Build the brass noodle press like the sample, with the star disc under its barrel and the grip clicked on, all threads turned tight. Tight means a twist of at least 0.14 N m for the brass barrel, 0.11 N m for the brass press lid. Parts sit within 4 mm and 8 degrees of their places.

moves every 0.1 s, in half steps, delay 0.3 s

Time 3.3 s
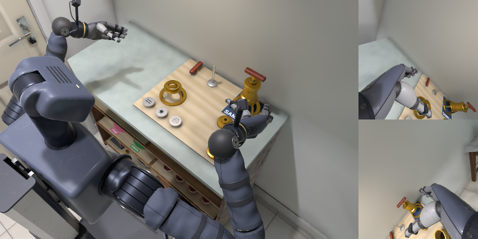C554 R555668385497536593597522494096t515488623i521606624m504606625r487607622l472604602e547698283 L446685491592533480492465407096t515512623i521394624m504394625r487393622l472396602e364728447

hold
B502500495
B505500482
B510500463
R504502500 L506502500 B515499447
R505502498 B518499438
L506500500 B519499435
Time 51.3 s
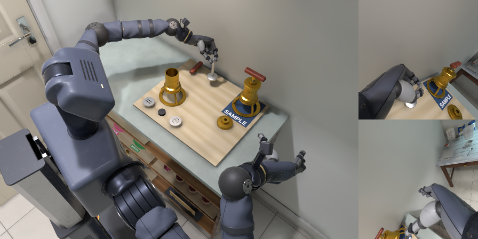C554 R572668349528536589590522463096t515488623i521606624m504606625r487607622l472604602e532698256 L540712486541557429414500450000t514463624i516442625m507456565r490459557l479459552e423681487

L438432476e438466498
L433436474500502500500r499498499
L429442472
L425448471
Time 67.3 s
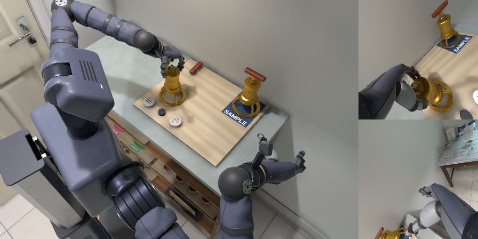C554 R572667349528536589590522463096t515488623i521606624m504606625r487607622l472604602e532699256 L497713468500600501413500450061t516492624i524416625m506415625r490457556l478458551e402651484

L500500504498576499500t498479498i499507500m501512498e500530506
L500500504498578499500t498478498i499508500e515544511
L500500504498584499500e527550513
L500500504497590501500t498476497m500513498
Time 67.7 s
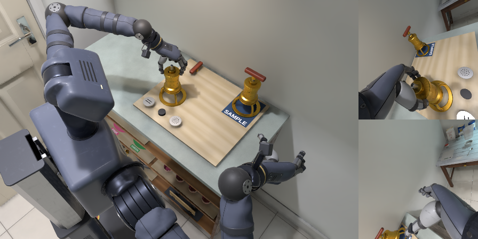C554 R572667349528536589590522463096t515488623i521606624m504606625r487607622l472604602e532699256 L496713468500600501400499508061t516492625i524415626m506415625r490457556l478458551e394658484

L503500503497596501500i499510500m499514498
L503500503497602501500i499510499m499515497
L504500502498604499500
L504500502500604500500m500515497
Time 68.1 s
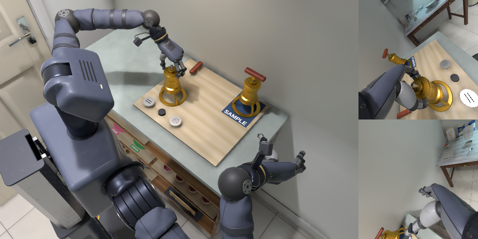C554 R572667349528536589590522463096t515488623i521606624m504606625r487607622l472604602e532699256 L496713468500600501419499558061t516491625i524415626m507414625r490457556l478458551e400666486

L504500502499604502500t497477497e597490491
L504500502499594502500
L504500502499574502500t497479498i499509500m500514498
L502498501499548502500e543494490
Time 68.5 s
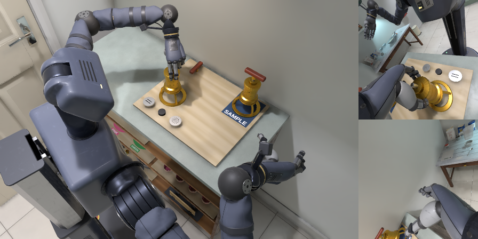C554 R572667349528536589590522463096t515488623i521606624m504606625r487607622l472604602e532699256 L496713468501600501481500598061t516491625i524415625m506414625r490457556l478458551e417669487

L503498499499524502500t498480498
Lt498479498
Lt499476496i499510499m500516497
Lt499475496
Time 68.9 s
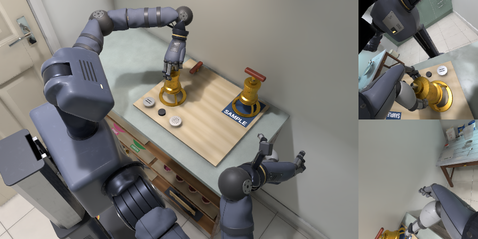C554 R572668349528536589590522463096t515488623i521606624m504606625r487607622l472604602e532699256 L496713468501600500537500593061t515491625i524415626m507414626r490457556l478458551e431667485

L503500499t500486499i499506500m500509499
L503500499499496502500t500499500i500501500m500501500
L503500499500488500500t500502500i500499500m500499500
L503500499500474500500t500502500i500497500m500497500
L502500501500452500500t499503500i499496500m500497500
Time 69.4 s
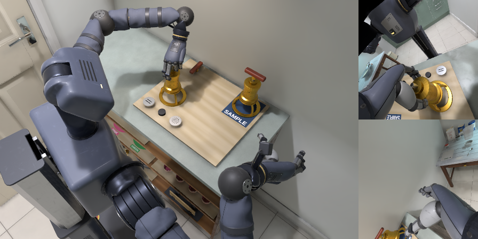C554 R572667349528536589590522463096t515488623i521606624m504606625r487607622l472604602e532699256 L496713468500600500538500592062t515491624i525415625m507414626r490457556l478458551e432666485

L500500500499424502500t499503500m500497500e437496510
L498500499500404500500t500503500i500498500
L497498501500396500500i500499500r500500503l500501501
L497498501500394500500m499500500r500503506l501502505
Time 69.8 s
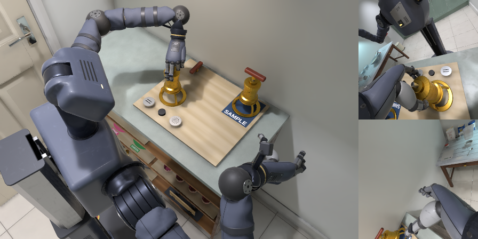C554 R572668349528536589590522463096t515488623i521606624m504606625r487607622l472604602e532699256 L497713468500600500512500599069t515494624i524411625m507410626r490457556l478458551e428667486

L500498500501394498500t500501500r500501504l501501504e411492495
L501500498501398498500r500502505l501502504
L499498497499406497500r500501505l500501505
L499500497498410499500r500501503
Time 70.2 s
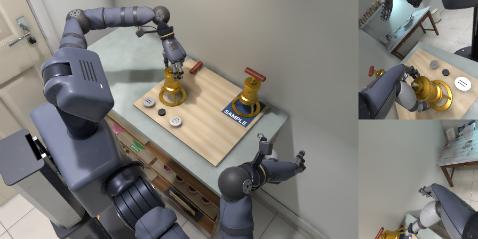C554 R572667349528536589590522463096t515488623i521606624m504606625r487607622l472604602e532699256 L497713468499600501440499580072t515497625i524409625m506409626r490459560l478460554e409667487

L500500500498412499500r500500502l501500502
L500500500500414500500l501500501e487480495
L501500498500416500500
L503498499500414500500e522492505
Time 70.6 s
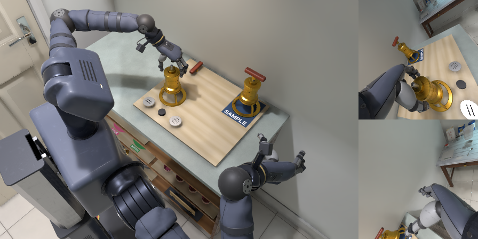C554 R572667349528536589590522463096t515488623i521606624m504606625r487607622l472604602e532699256 L497713468499600500403499523073t515497625i524409625m506409626r490460565l478461559e396665486

L502500501500410500500
L501500503500402500500
L502500501500396500500
L503500499502394501500e606460497
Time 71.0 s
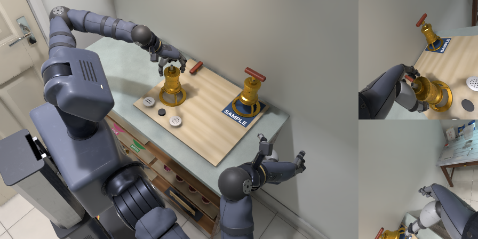C554 R572668349528536589590522463096t515488623i521606624m504606625r487607622l472604602e532699256 L496713468500600500408500461073t515497625i524409625m506409626r490460566l479461560e396662485

L502500501501394503500
L499498502501394503500e607468482
L500500500499394502500e602452469
L500502500499394502500e594424453
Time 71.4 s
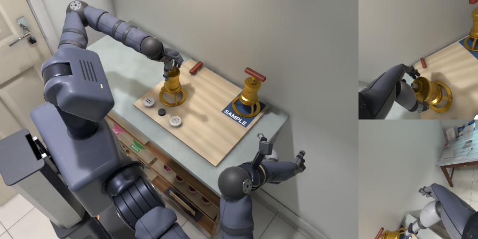C554 R572667349528536589590522463096t515488623i521606624m504606625r487607622l472604602e532699256 L497713468501600499450500413073t515497625i524409625m506409626r490460566l479461560e413657486

L500498500501394503500e583430448
L500496500501394503500e570450451
L498498499500400500500e553476466
L498498499500426500500e534484475
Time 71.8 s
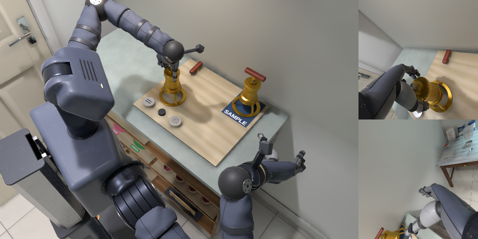C554 R572668350528536589590522463096t515488623i521606624m504606625r487607622l472604602e532699256 L497713468500600500535500406073t515497625i524409625m506409626r490460566l479461560e434647480

L498498499500454500500e521484481
L499498497500478500500
hold
L500500500
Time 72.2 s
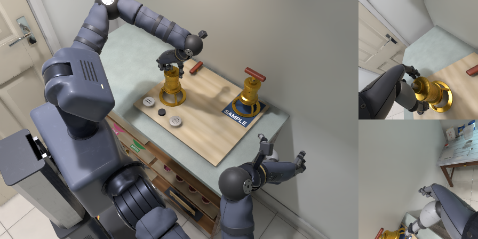C554 R572668349528536589590522463096t515488623i521606624m504606625r487607622l472604602e532699256 L497713468500600500581500442073t515497625i524409625m506409626r490460566l479461560e445639472

hold
Lt500496500i500505500m500505500
L500500500500502500500
L500500500500508500500t500496500i500505500m500505500
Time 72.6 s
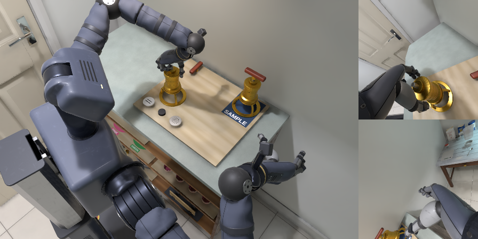C554 R572668349528536589590522463096t515488623i521606624m504606625r487607622l472604602e532699256 L497713467500600500587500450073t515497625i524409625m506409626r490460566l479461560e447638470

L500500500500524500500t500496500i499500500m500505500
L500500500500544500500t500496500m501500500
L500500500498574499500t500491500i500505500m500504499l500500499
L500500500498598499500t501477498i500513500m500511498r500500497l500500498e449484513
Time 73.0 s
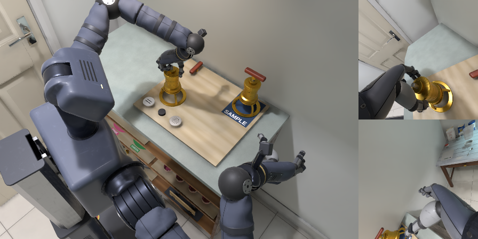C554 R572668349528536589590522463096t515488623i521606624m504606625r487607622l472604602e532699256 L497713468500600500584500446065t515494624i524413625m506414626r490460566l479461560e447638470

L500500500501610498500t503464493i499520498m500519496l501500497
L500498500501612498500t503463493i498520498m500519496r500500497
L500498500500610500500m500519496r500500497l501499497
L500500500500610500500t503468494i499518498m500518496e395542538
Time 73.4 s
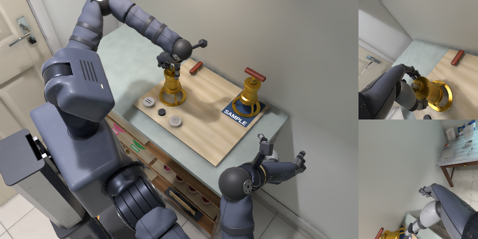C554 R572668349528536589590522463096t515488623i521606624m504606625r487607622l472604602e532699256 L497713468500600500540500408062t514491625i524414626m506414625r490460564l479461558e440636472

L500498500500610500500t503471495i499516498m500515497r500500497l500500498
L500498500500608500500t503475497i499514499m500513498r500499497l500500498
L501498498500602500500t502478497i499512499m500512498l500500498
L501498498500596500500t501481498i499510499m500510498r500499498l500499498e419544507
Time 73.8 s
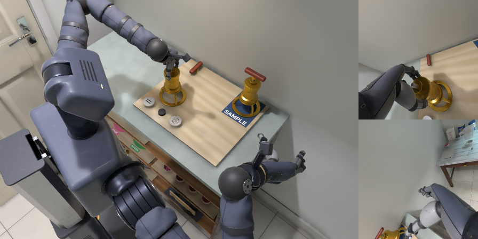C554 R572668349528536589590522463096t515488623i521606624m504606625r487607622l472604602e532699256 L496713468500600500460499408061t514491625i524415625m506415625r490460561l479460555e420640479

L501498498501590498500t501482498r500499498
L501498498501584498500t501482499m500509499l500499499
L501498498500580500500i499509500r500499499l500499499
L501498498500580500500e495534507
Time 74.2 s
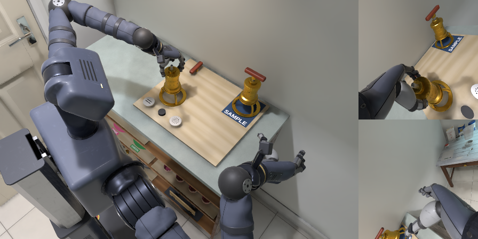C554 R572667350528536589590522463096t515488623i521606624m504606625r487607622l472604602e532699256 L496713468499600500409499459062t515492624i524415625m506415625r490459558l479460552e400651483

L501498498500580500500t502477497i499511499m500511498r499499499l500499499e508548512
L500498500500582500500t503473497i499513499m500512498e522550514
L500498500500592500500t502472496m500513498e540546514
L501498498500602500500t501474496m500512498
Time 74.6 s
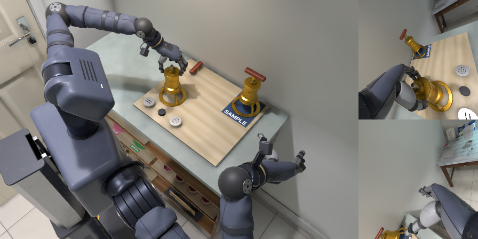C554 R572668349528536589590522463096t515488623i521606624m504606625r487607622l472604602e532699256 L497713468499600500401499510062t514492625i524415625m506416625r490458557l478459551e395658484

L501498498498608499500
L501498498498612499500t501475497
L501498498500612500500t500477497i499512499m500511498
L501498498500608500500t500479497i500511499m501510498e597492491
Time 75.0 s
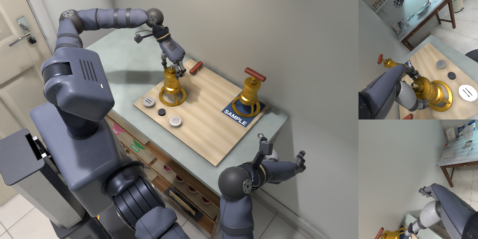C554 R572667349528536589590522463096t515488623i521606624m504606625r487607622l472604602e532699256 L497713468499600500435499576061t516492625i524415625m505416625r490457556l478458551e403667487

L501496498500590500500t500480498i500510499
L500496500502566501500t500481499m500509499e559486488
L498496499502534501500t499482499i499509500m500508499
L498496499502512501500
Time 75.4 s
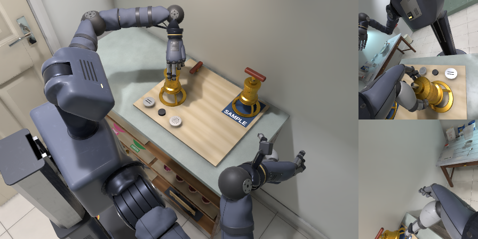C554 R572668350528536589590522463096t515488623i521606624m504606625r487607622l472604602e532699256 L497713468500600499509501600062t516492624i524415625m506416625r490457556l478458551e423668487

Lt500480498m500509498
Lt501477497i499511499m500511498
Lt501475497i499512499
hold
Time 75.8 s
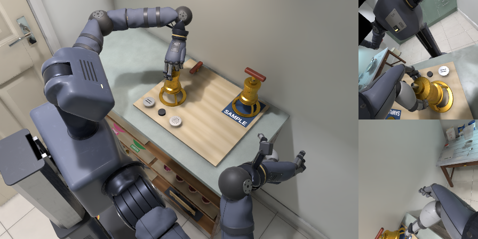C554 R572668350528536589590522463096t515488623i521606624m504606625r487607622l472604602e532699256 L497713468500600500531500595062t515492624i524415626m506416626r490457556l478458551e431667485

Lt501477497
L499494497i498511499
hold
Lt501478498m500510498
Lt501479498i499510499
hold
L501494498500498500500t501489500i499505500m500505499
L501494498500496500500t500499500i499500500m500500501
L499496497500488500500t500501500i500498500m500498500
L499496497500476500500t500502500i500497500m500497500
L498498499500452500500t500503500i500496500m500496499
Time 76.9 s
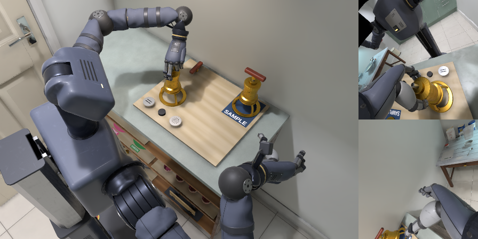C554 R572668350528536589590522463096t515488623i521606624m504606625r487607622l472604602e532699256 L497713468500600500530500595062t515493624i524415625m506416626r490457556l478458551e431667485

L497500501500420500500t500503500i500496500m500495500r500501502l500501501e426498510
L497502501500400500500t501502500m500497500r501503503l501503503
L497500501500394500500r500502506l500501504
L498500499500392500500t501500500r500501504l501501503e406494497
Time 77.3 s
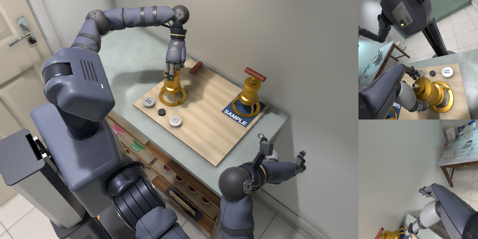C554 R572668349528536589590522463096t515488623i521606624m504606625r487607622l472604602e532699256 L497712467500600500511500599069t514496624i524412626m506412626r490457556l478458551e426667486

L500500500501392498500t500499500r500500503l500499504
L500500500501398498500r500500502l501501504
L500500500501408498500r500500502l501501504
L500500500500414500500r500500502
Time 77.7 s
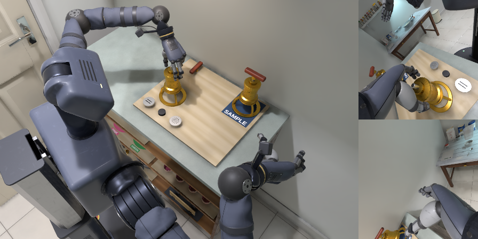C554 R572668350528536589590522463096t515488623i521606624m504606625r487607622l472604602e532699256 L496712467499600500439499580074t515498624i524410625m506409626r490460561l478460555e407666487

L501500498498414499500r500500502l500500501
L501500498498414499500r500500502e497482497
L500500500500412500500
L500500500502410501500e541492506
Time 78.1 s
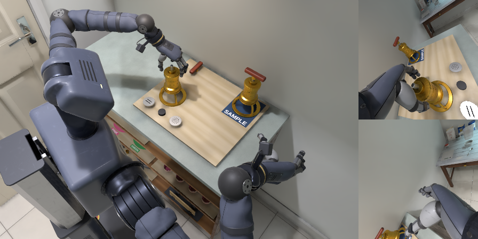C554 R572667349528536589590522463096t515488623i521606624m504606625r487607622l472604602e532699256 L496712468499600501402499522073t515497624i524410625m506409626r490460564l479461559e395665485

L502500501500406500500
L502500501500400500500
L502500501500394500500e600462499
L503500499502392501500e612456491
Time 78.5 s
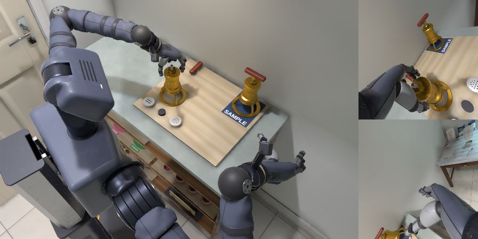C554 R572667349528536589590522463096t515488623i521606624m504606625r487607622l472604602e532699256 L496712467500600500409500459073t515497624i524410625m506409626r490460566l479461560e398662486

L502498501501392503500e611462484
L500500500499392502500e605458472
L498502499499392502500e596434458
L498500499501392503500e587424448
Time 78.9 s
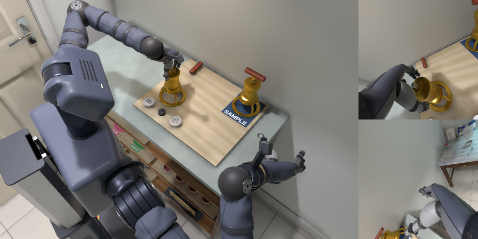C554 R572667349528536589590522463096t515488623i521606624m504606625r487607622l472604602e532699256 L497712467501600500462500408073t515497624i524410625m506409626r490460566l479461560e417656485

L500498500501392503500e574438448
L501498498499394502500e561456452
L500498500500402500500e546478467
L499500502500428500500e528488479
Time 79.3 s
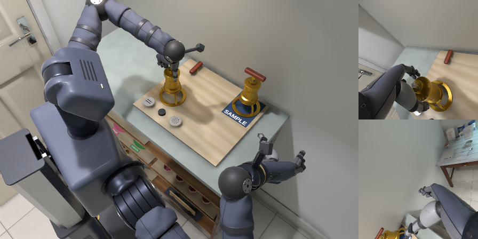C554 R572668350528536589590522463096t515488623i521606624m504606625r487607622l472604602e532699256 L497713467501600500529500404073t515497624i524410625m506409626r490460566l479461560e437644478

L499500502498456499500e518478477
L500498500498480499500
hold
hold
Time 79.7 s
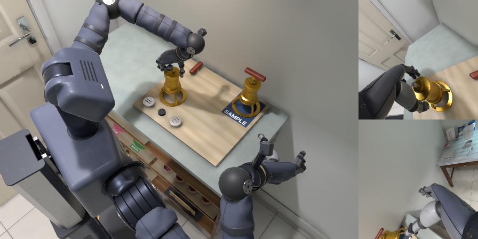C554 R572668349528536589590522463096t515488623i521606624m504606625r487607622l472604602e532699256 L497712467500600501586500449073t515497624i524410625m506409626r490460566l479461560e447638470

hold
hold
hold
L498502499
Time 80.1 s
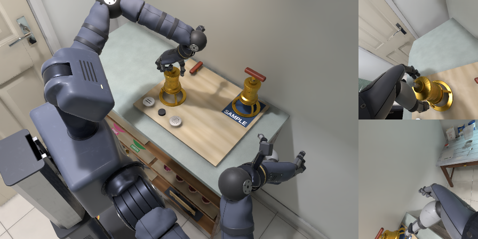C554 R572668349528536589590522463096t515488623i521606624m504606625r487607622l472604602e532699256 L497712467500600500592500462073t515497624i524410625m506409626r490460566l479461560e448635468

hold
hold
hold
L500500500500502500500t500494500i500506500m500506500
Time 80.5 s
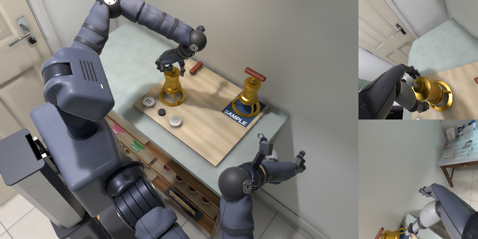C554 R572668349528536589590522463096t515488623i521606624m504606625r487607622l472604602e532699256 L497712467500600500592500461073t515497624i524410625m506409626r490460566l479461560e448636468

L500500500500504500500t500496500i500501500m500504500
L500500500500508500500t500489500i499505500m500505499r500499499l500500499
L500500500500514500500t501478498i499511500m500510498r500500497l501500498
L500508500500524500500t502464494i499518499m500516497l501500497
L500514500500538500500t502463493i499519499m500518497r500500497
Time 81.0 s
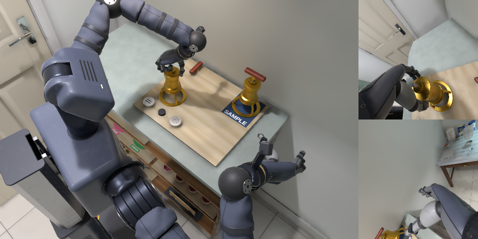C554 R572668349528536589590522463096t515488623i521606624m504606625r487607622l472604602e532699256 L496713467500600500592500460066t515494624i524412625m506413626r490460566l479461560e448636468

L499514502500564500500t503461491i498522498m500521496r500500497l501500497e481488503
L499512502500590500500i498523497r500500497e465484507
L499512502499604502500i498522497r500500497l500499498e450490516
L499514502499608502500r500499497l500500498e433516537
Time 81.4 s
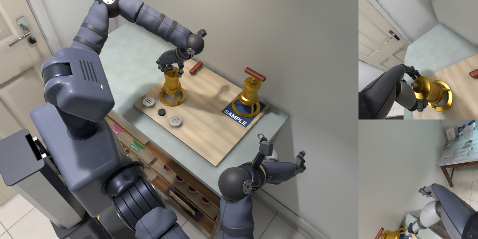C554 R572667349528536589590522463096t515488623i521606624m504606625r487607622l472604602e532699256 L497713467500600500585500448061t515490624i524413626m506414625r490460563l479461557e447635469

L502514501497608501500t503463492i498521498m500520496l500500498e417542552
L502512501498606499500t504466493i498519498m500518497r500499498l500499498e407552552
L500512500500606500500t505468494i498518498m500517497
L501512498500606500500t505470495i498516499m500516498r499499499e393562538
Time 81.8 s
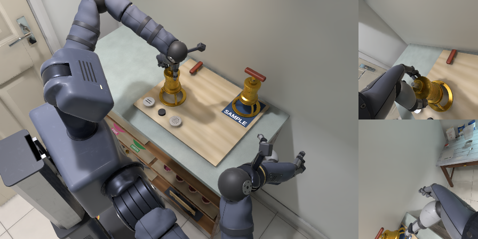C554 R572667349528536589590522463096t515488623i521606624m504606625r487607622l472604602e532699256 L496713467500600500527500404061t514490624i525414625m506414625r490460559l479460554e436633472

L501512498499608502500t505471496i498515499m500515498r499499499l500499499e390570530
L500512500500606500500t505472496e398562516
L501512498500598500500t505473496r500499499l500499499
L501512498498590499500t505471495r500498499
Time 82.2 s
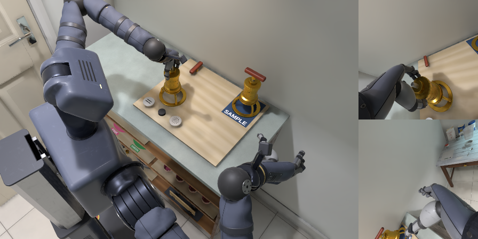C554 R572667349528536589590522463096t515488623i521606624m504606625r487607622l472604602e532699256 L496713468500600500460500408061t514490624i524414625m506414625r490459557l479460552e415644482

L501512498497586501500t505469494i498517498m500516497
L501512498498582499500t505467494m500517497
L502512496498580499500t505466493i498518498e495536507
L501510498499582502500t505466494i499517499e512546512
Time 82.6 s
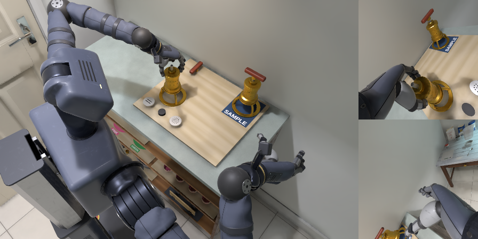C554 R572667349528536589590522463096t515488623i521606624m504606625r487607622l472604602e532699256 L496713468500600501409500459061t514491624i524414625m506415625r490458556l478458551e397654484

L501510498499584502500e524554515
L499512497497588501500t504467494i499516499m501514498e542544513
L499512497497596501500e558524511
Re498494495 L499510497497604501500t502468495i499515499m501513498e577512508
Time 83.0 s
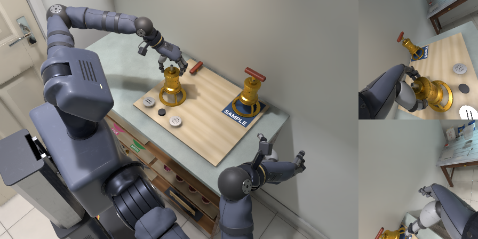C554 R572667349528536589590522463096t515488623i521606624m504606625r487607622l472604602e532699256 L497713468500600501403499525061t515491624i523415625m505416625r490457556l478458551e395661485

L499510497497608501500e589506505
L497510497499602502500t499469495i499515499
L499510497499582502500t493470495
L500510500497556501500
